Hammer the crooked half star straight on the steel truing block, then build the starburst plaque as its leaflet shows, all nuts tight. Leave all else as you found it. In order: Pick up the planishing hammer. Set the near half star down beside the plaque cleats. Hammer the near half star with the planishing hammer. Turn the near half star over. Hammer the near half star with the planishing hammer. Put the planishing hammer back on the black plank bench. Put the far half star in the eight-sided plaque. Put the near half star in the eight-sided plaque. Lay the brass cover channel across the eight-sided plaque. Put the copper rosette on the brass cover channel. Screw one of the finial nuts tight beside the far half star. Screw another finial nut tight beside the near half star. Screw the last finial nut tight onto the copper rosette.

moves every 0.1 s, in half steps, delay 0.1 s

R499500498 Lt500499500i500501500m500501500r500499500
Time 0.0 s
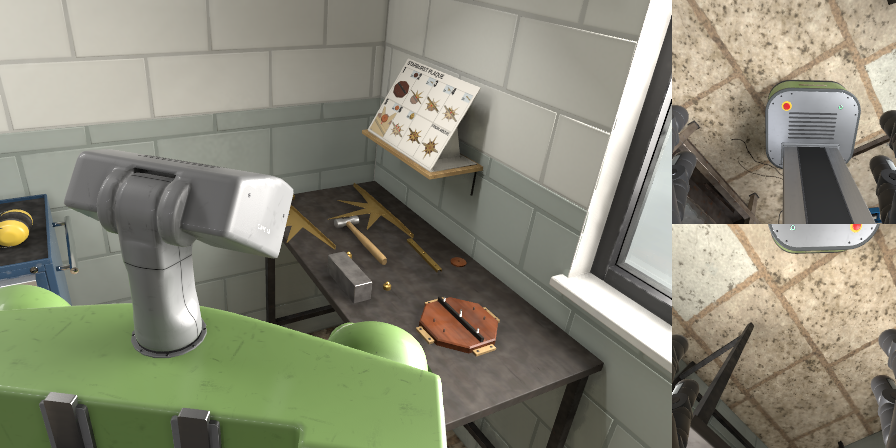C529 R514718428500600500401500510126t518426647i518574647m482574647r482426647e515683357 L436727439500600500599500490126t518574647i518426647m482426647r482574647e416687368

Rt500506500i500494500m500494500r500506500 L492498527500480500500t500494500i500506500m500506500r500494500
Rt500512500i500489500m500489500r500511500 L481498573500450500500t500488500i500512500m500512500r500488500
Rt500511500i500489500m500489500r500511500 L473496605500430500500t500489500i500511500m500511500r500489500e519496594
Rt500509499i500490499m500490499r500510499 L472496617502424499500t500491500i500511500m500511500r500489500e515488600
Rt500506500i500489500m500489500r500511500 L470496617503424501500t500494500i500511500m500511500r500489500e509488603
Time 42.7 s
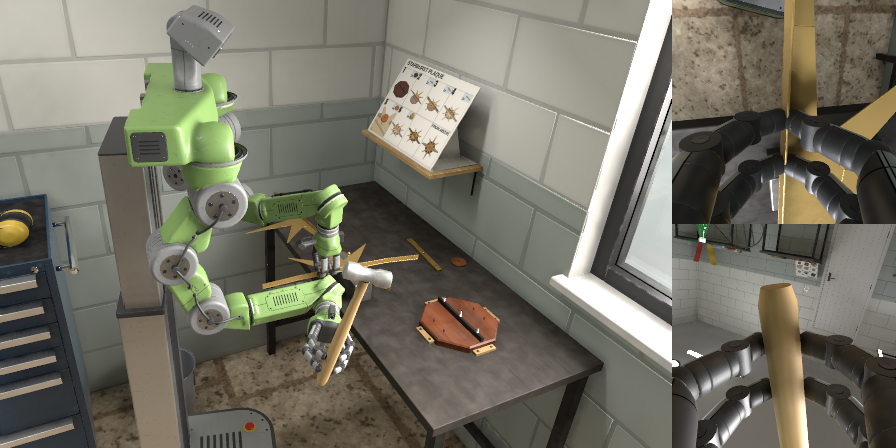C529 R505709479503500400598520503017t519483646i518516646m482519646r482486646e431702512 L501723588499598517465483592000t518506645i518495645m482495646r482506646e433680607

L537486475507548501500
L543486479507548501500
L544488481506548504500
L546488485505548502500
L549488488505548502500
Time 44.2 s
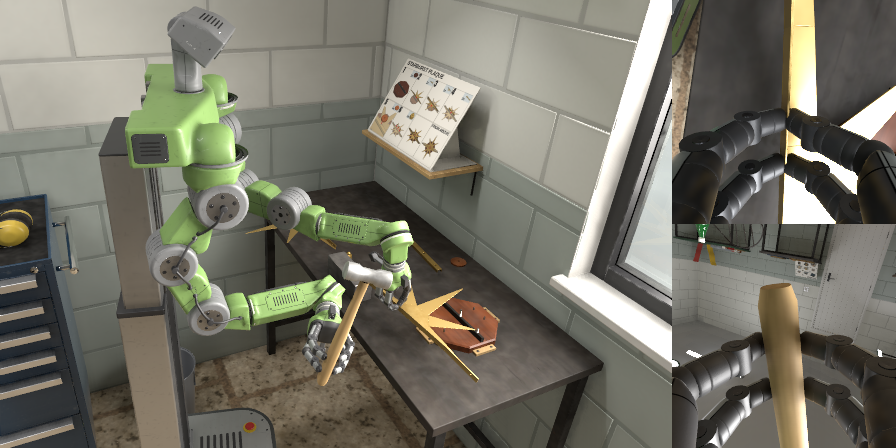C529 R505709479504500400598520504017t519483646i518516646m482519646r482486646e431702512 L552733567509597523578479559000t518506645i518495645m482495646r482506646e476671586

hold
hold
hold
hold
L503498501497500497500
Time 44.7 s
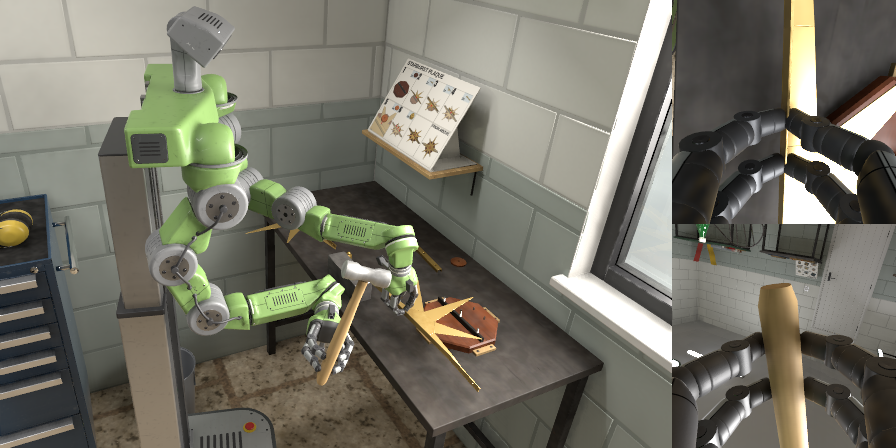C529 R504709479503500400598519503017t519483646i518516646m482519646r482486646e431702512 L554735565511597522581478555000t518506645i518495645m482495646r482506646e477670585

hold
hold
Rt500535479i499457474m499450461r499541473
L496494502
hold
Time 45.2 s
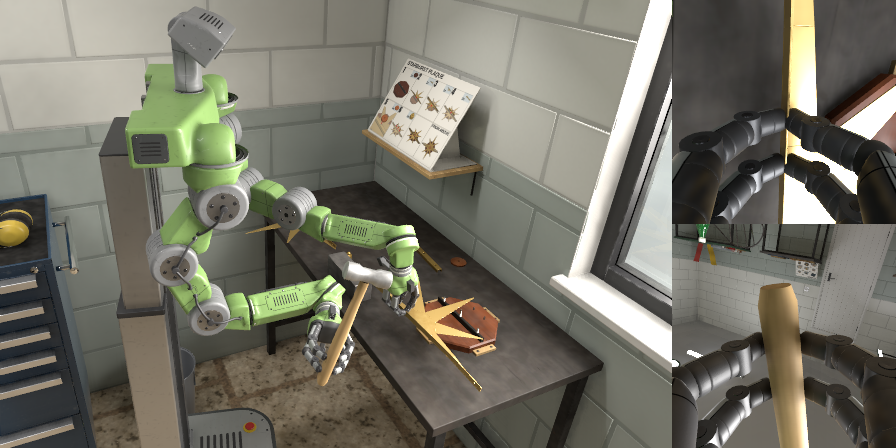C529 R505709479503500400598520503017t518483646i518516646m482519646r482486646e431702512 L555735565511597521580479555000t518506645i518495645m482495646r482506646e477671586

L494504502
L486520508501498497500t500467474i500540472m500542466r500456460
L483528512
L487526510
L493518505
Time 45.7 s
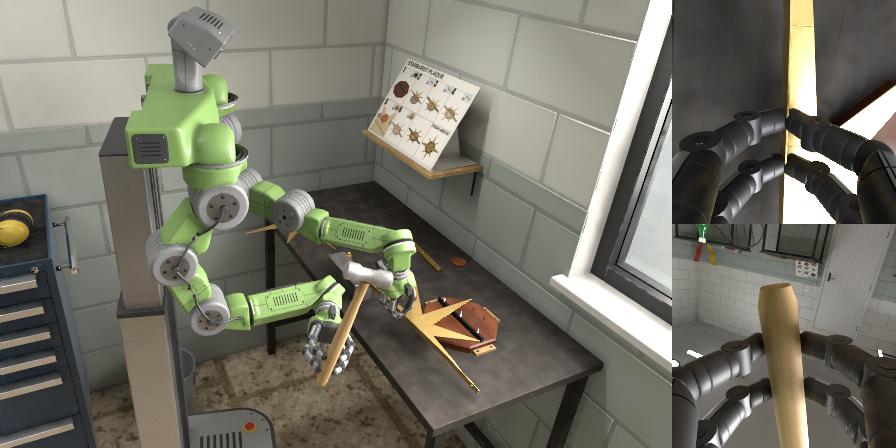C529 R505709479503500400598520503017t518483646i518516646m482519646r482486646e431702512 L553739567511597522580478556000t518506645i518495646m482495646r482506646e476673586

L494516502
L496510502
hold
hold
L496502502t500474482i500532480m500534476r500464472
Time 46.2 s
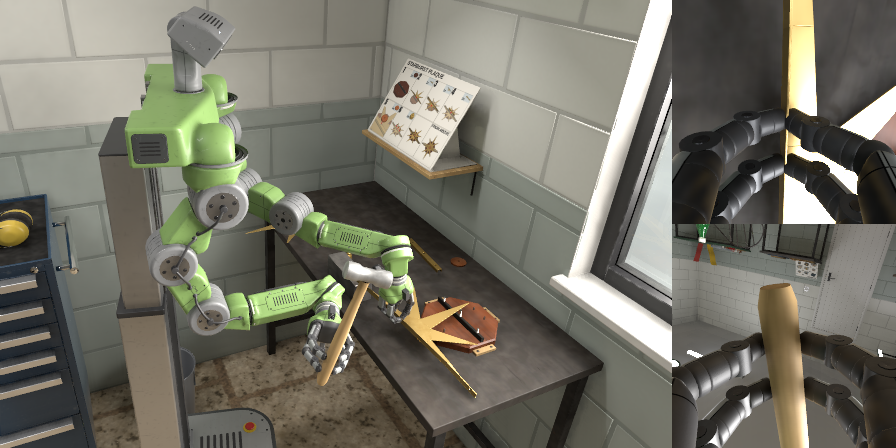C529 R505709479503500400598520503017t518483646i518516646m482519646r482486646e431702512 L553743567512597522580478556000t518506645i518495646m482495646r482506646e475675586

Lt500490495i500512495m500513494r500486493
Lt500501500i500500501m500500501r500500501
Lt500501500i500499500m500499500r500501500
Lt500501499i500498500m500498499
Lt500501499i500498499m500498499r500501498
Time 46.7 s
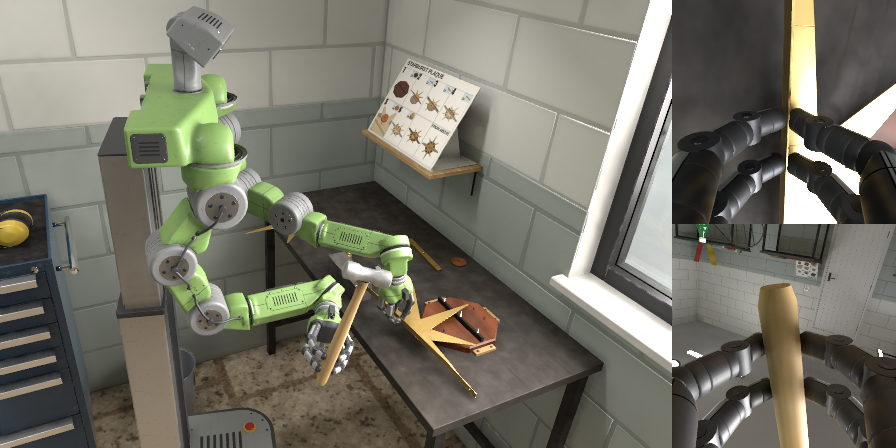C529 R505709479503500400598520503017t518483646i518516646m482519646r482486646e431702512 L553743567512597522580477556000t518509646i518493647m482494647r482509647e475675586

Lt500505500i500493500m500493500r500505499
Lt500513501i500485500m500485501r500513500
Lt500516501i500482501m500483501r500518501
Lt500513501i500486501m500486501
Li500492500m500492500
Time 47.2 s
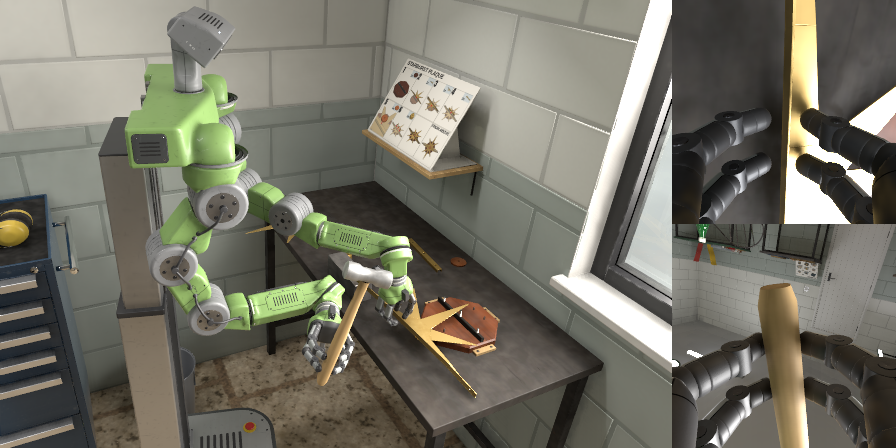C529 R505709479503500400598520503017t518483646i518516646m482519646r482486646e431702512 L553743567512597522580478556019t518518646i518483646m482483646r482517646e475676587

hold
hold
hold
L496494502
L496476502
L496456502
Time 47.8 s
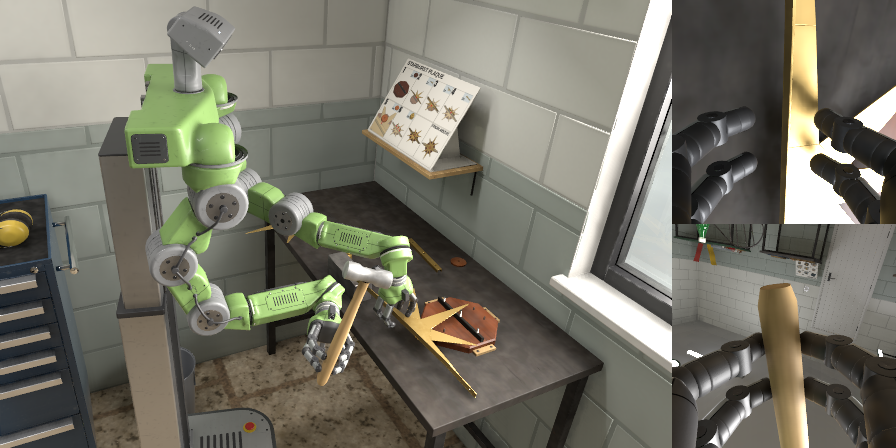C529 R505709479503500400598520503017t518483646i518516646m482519646r482486646e431702512 L553743567512597522580477556040t518528647i518472646m482472647r482528647e475676587

Ri499457473m499450461r499540473 L499444503
L497446503e508470499
Re503498501 L497466503
hold
hold
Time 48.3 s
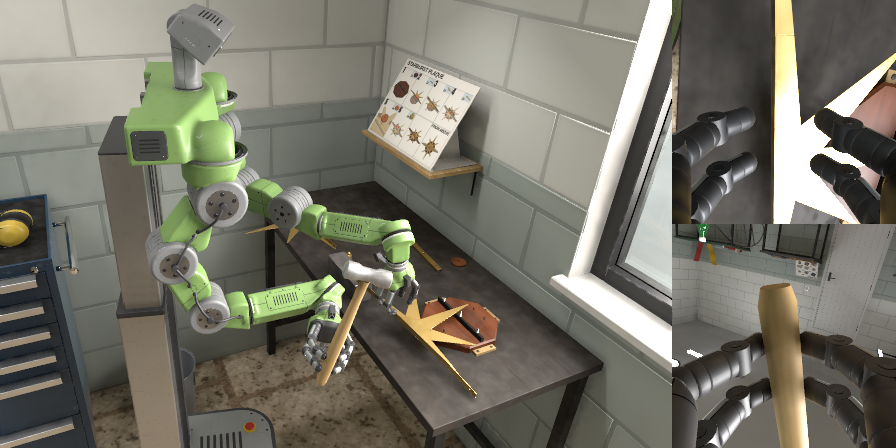C529 R505709479503500400598520503017t518483646i518516646m482519646r482486646e431701512 L553732567513597521580477556040t518528647i518472646m482472647r482528647e475671587

L498496501
hold
Ri499457473m499450461r499540473
Ri499457473m499450461r499540473 L494498502
Ri499457473m499450461r499540473
Ri499457473m499450461r499540473 L494496502
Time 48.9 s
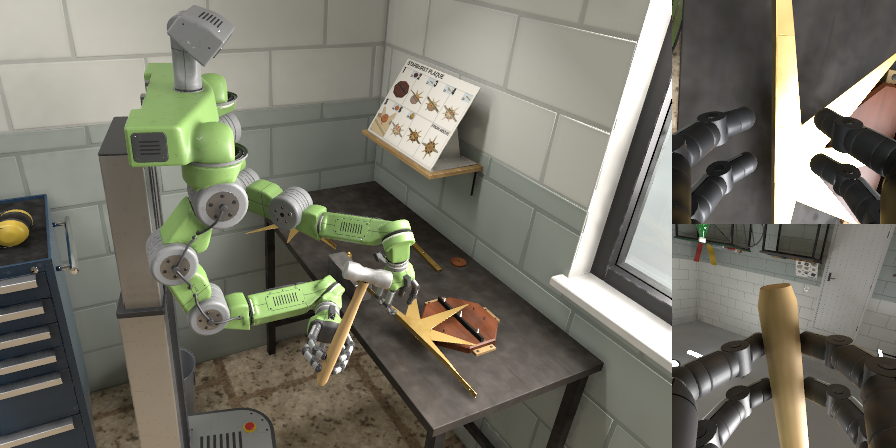C529 R505709479503500400598520503017t518483646i518516646m482519646r482486646e431702512 L552732567512597522580477556040t518528647i518472646m482472647r482528647e475671587

Ri499457473m499450461r499540473
Ri499457473m499450461r499540473 L496498502
Ri499457473m499450461r499540473
Ri499457473m499450461r499540473 B496501500
Ri499457473m499450461r499540473 B484504499
Ri499457473m499450461r499540473 B468508498
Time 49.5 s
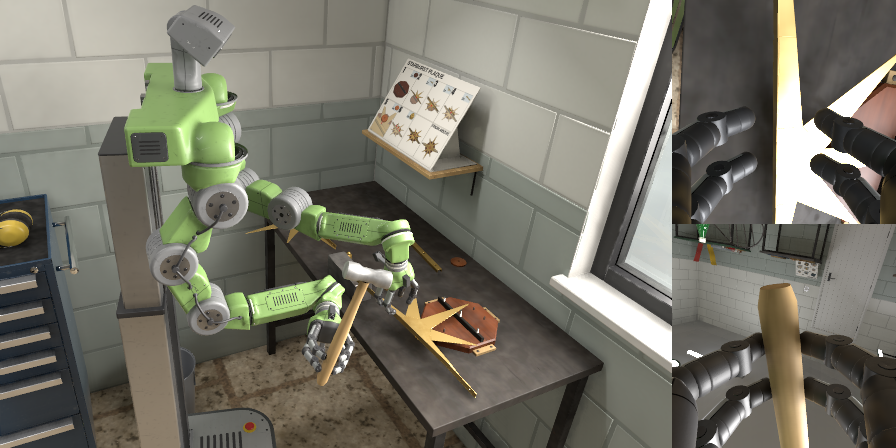C529 R505709479503500400598520503017t518483646i518516646m482519646r482486646e431702512 L552732567512597522580478556040t518528647i518472646m482472647r482528647e474672587

Ri499457473m499450461r499540473 B455510498
Rt501536478i499457473m499450461r499540474 B452511498
Ri499457473m499450461r499540474 B458510498
Ri499457473m499450461r499540473 B472507498
Ri499457473m499450461r499541473
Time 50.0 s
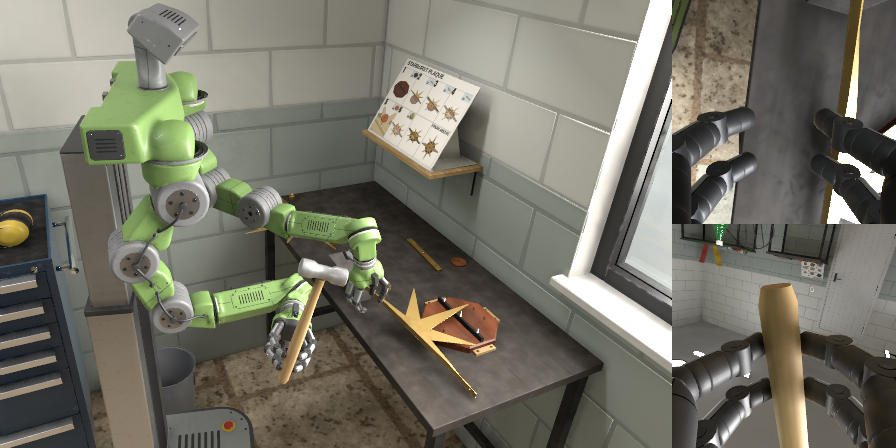C529 R483708478503500400598519503017t518483646i518516646m482519646r482486646e409702512 L532731566513597522580477555040t518528647i518472646m482472647r482528647e453672587

Ri499457473m499450460r499541473
Ri499457473m499451461r499541473
Ri499457473m499451461r499541473
Ri499457473m499450461r499540473 L487492501500500500500
Ri499457473m499450461r499540473 L481488502
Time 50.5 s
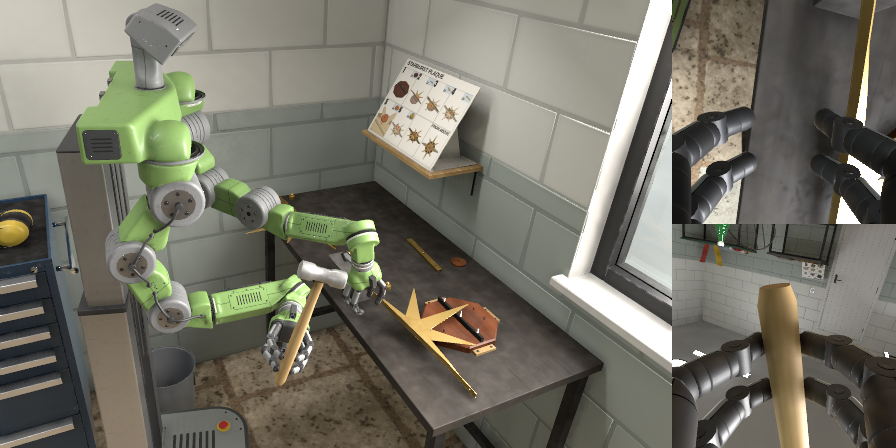C529 R482710478503500400598521503017t519483646i518516646m482519646r482486646e407702513 L530733566512597521580478555040t518528647i518472646m482472647r482528647e451671587

Ri499457473m499450461r499540473
Ri499457473m499450461r499541473
Ri499457473m499451461r499541473
Ri499457473m499450461r499541473
Ri499457473m499450461r499541473 Lt500501500i500499500m500499500r500501500
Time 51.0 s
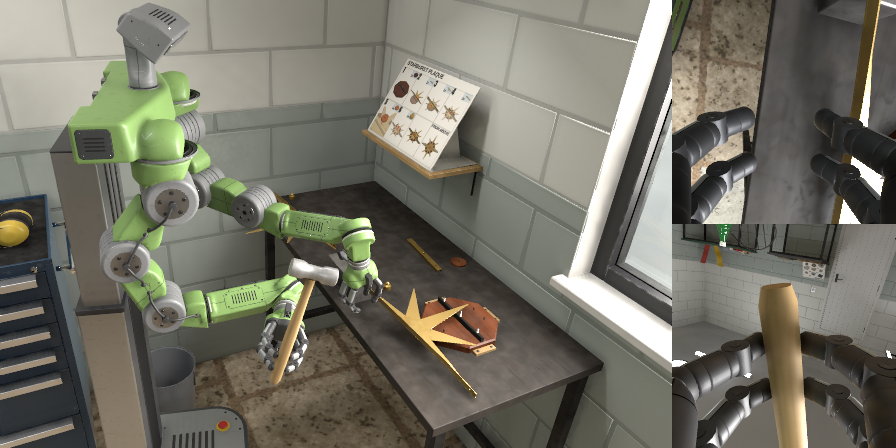C529 R479709478503500400598519503017t519483646i518516646m482519646r482486646e407702513 L528732566512597522580478555040t518528647i518472646m482472647r482528647e451671587

R507506510498498505500i499457473m499450461r499541473 L494484502497480497500t500504500i500496500m500496500r500504500
R526520519497496519500i499457473m499450461r499541473 L495468504491450495500m500496500
R540530527495494528500 L501460506488432492500
R546532530494494531500i499457473m499450461r499541473 L503460507488428492500
R543530534495492528500i499457473m499450461r499540473 L503462507491428493500
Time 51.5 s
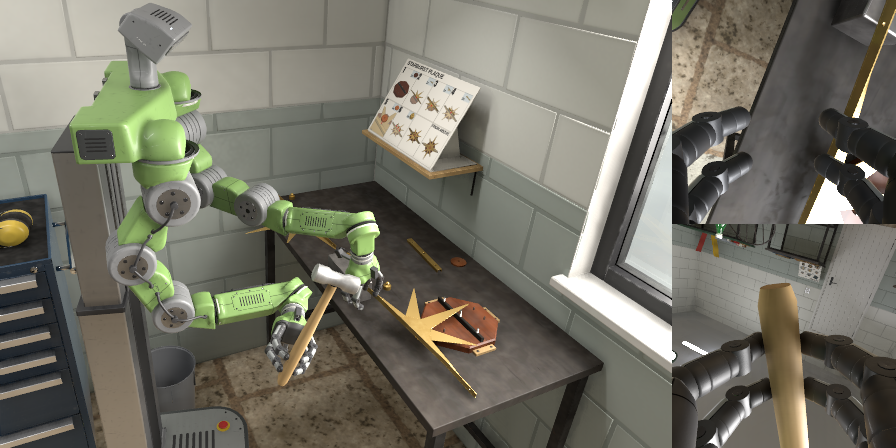C529 R485713481505499400595532504017t519483646i518516646m482519646r482486646e412703515 L528727566509598520560479577047t518532647i518469646m482469647r482531647e453670587

R535524537494490527500i499457473m499450461r499540473 L502460506491428495500
R524516542495486524500i499457473m499450461r499540474 L500458504491428495500
R514510548494484522500i499457473m499450461r499539474 L498456505491428495500
R510506554496482521500i499457473m499450461r499539475 L498458505492428497500
R510504559495480519500i499457473m499449461r499539475 L499460507495428498500
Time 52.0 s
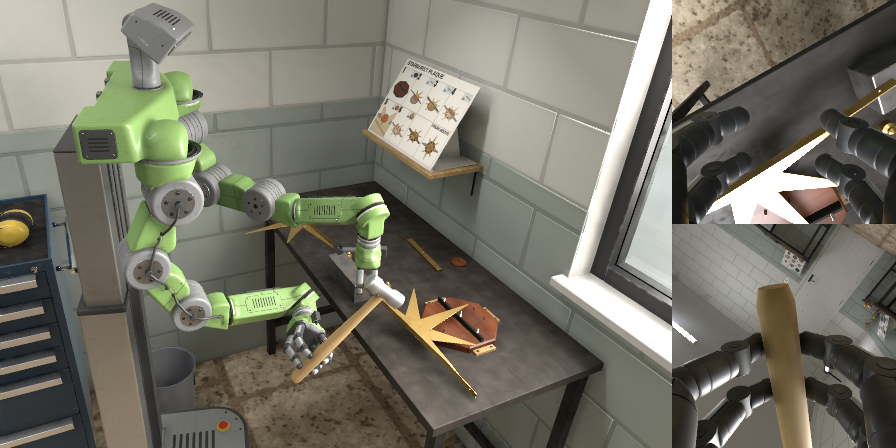C529 R495720491515495401581558510017t518483646i518516646m482520646r482487645e419704518 L529717567502599515498485599048t518532647i518468646m482468647r482532647e457666588

R508502560495480519500i499458473m499449461r499539475 L501460506495428498500
R508502560495480519500i499458473m499449461r499538475 L501460506497428497500
R508500560495482519500i499458473m499449461r499538475 L500470504497448499500
R508500560495482519500i499458473m499449461r499538476
R506500560497482519500i499458473m499449461r499537476 L496496502500496500500
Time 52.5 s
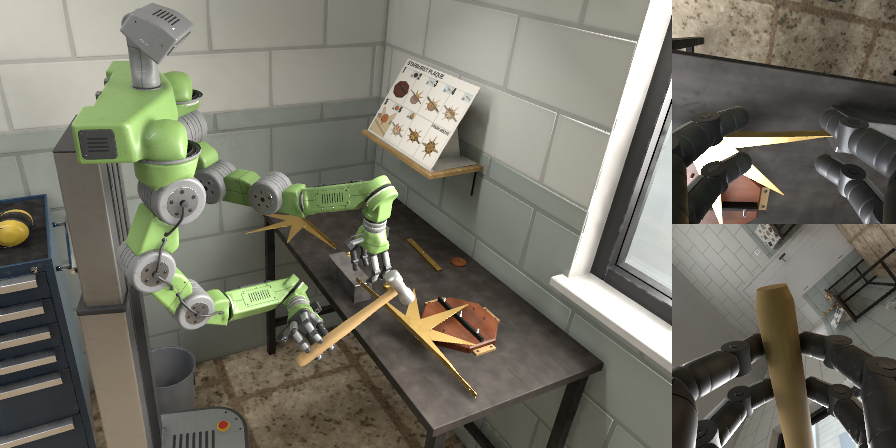C529 R498722507533496406562576518017t518483646i518516646m482521646r482488645e419704519 L530708568496599511441489580048t518532647i518468646m482468647r482532647e461661588

R506502560497480519500i499457473m499448461r499537476 L494498502
R508502560497480519500i499457473m499448461r499537477
R507500558497480519500i499457473m499448461r499537477
R507500558497482519500i499458473m499448461r499536477
R507500558499482518500i499458473m499448461r499536477
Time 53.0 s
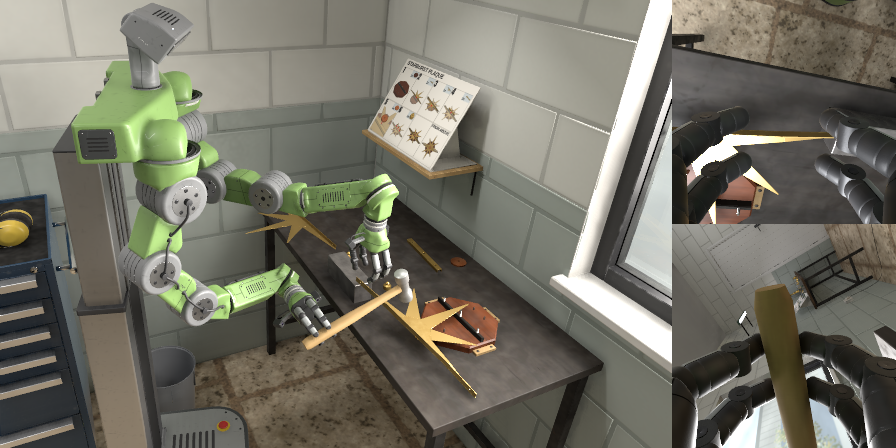C529 R502724522550501413538590522017t518483646i518516646m482521646r482488645e420703521 L530707568496599511440489579048t518532647i518468646m482468647r482532647e461661588

R498498562500484515500i499457473m499448461r498536477
R486492563501486513500i499457473m499448461r498536477
R466488567501490508500i498458473m499448461r498535478
R449482570503496503500i498458473m499448461r498535478
R458484550506498498500i498458473m499447461r498535478
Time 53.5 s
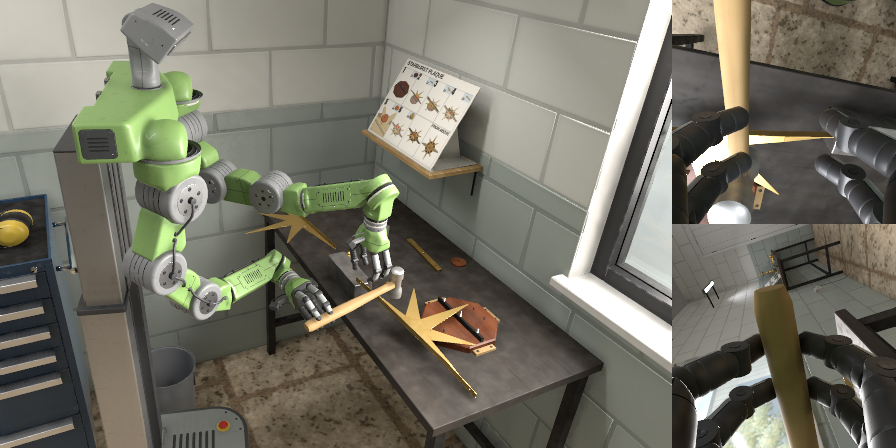C529 R500724539560508420516596522017t517483646i518516646m482522646r482489645e422702525 L530707568496599511440489579048t518532647i518468646m482468647r482532647e461661588

R480488524507500495500i498458473m499447461r498535478e503486512 Le503502501
Ri498457473m499447461r498535478
Ri498457473m499447461r498535478
R497496499507502491500i498457473m499447461r498535478e500504500 Le501494502
R496496500509500490500i498457473m498447461r498535478
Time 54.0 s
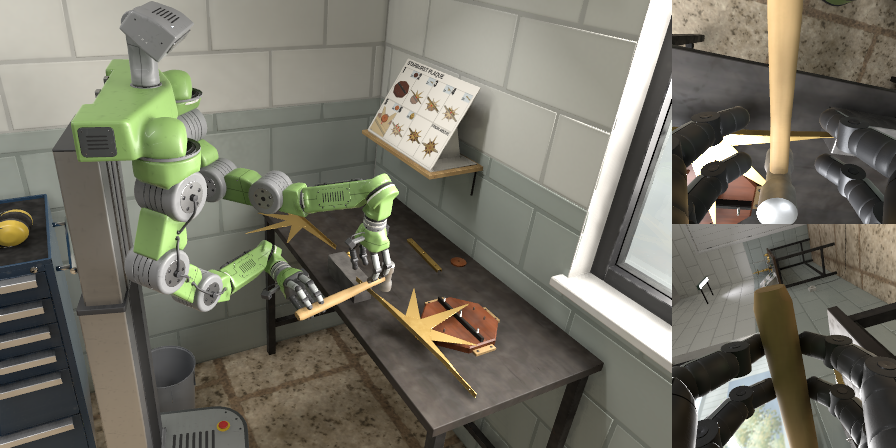C529 R495723545560510421512597522017t517483646i518516646m482522646r482489645e422699528 L530707568496599511440489579048t518532647i518468646m482468647r482532647e461661588

R492496501509500490500t502535480i498460476m498449464r498533481 L496502502
R483496501t502533482i498462479m498451467r498530483 L494514502
R480498500504500494500t502531483i498464481m498452469r498528485 L494526502
R487508499498498501500i498465481m498453470r498527485 L494530501
R494516501493498505500t502530484i498466482m498454471r498526486 L496530500
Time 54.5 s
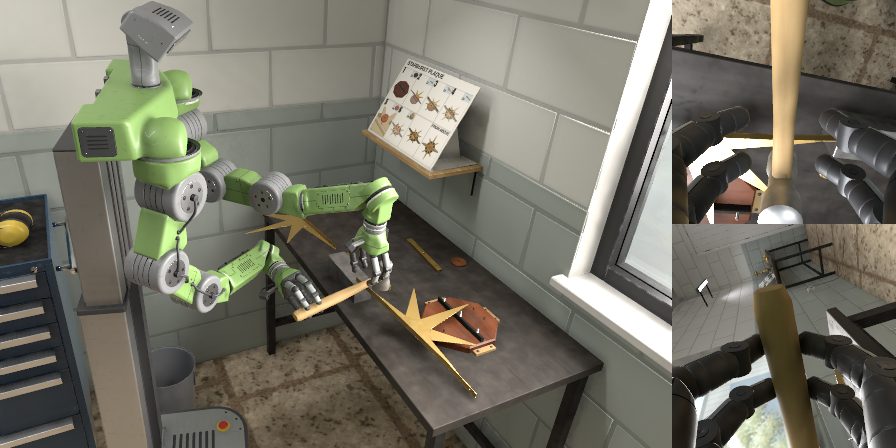C529 R493723545560511421513596524017t517483646i518516646m482522646r482488645e421699527 L530711568496599511440489579048t518532647i518468646m482468647r482532647e461662589

R498518501491498508500i498467482m498454471r498526486 L496530502
R501518502493498509500t502530484i498467483m498455472r497525487 L494528502
R501518502493498509500i497467483m498455472r497525487 L494516502
R498518501493498509500t501529485i497467483m498456473r497527486
Ri497467483m498457472r497529485
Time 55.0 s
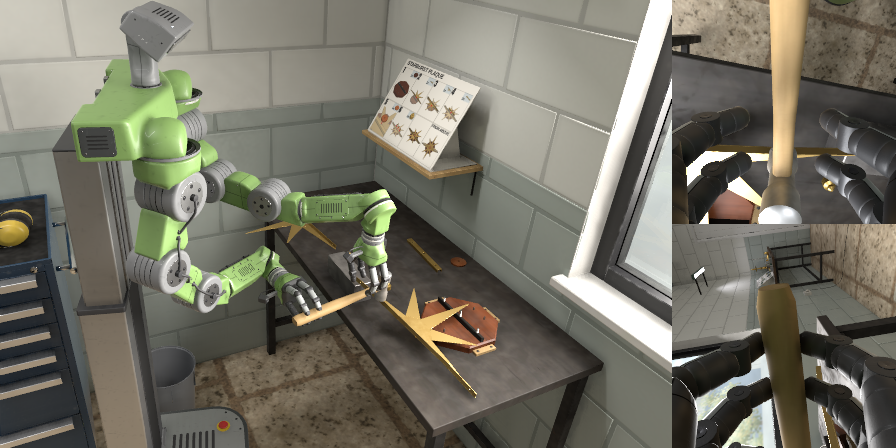C529 R493728545560511421502599515017t518483646i518516646m482520646r482486646e422700528 L529718569496599511440489579048t518532647i518468646m482468647r482532647e460667589

R498502501i497467483m498459473r497531484
R498500501t500528485i498467483m498460473r497532483
Ri498468483m498460473r498532483
Ri498468484m498460474r498532484 L499504503t500495500i500504500m500504500r500496500
Ri498468484m498460474r498532484 L497520503t500494500i500505500m500505500r500495500
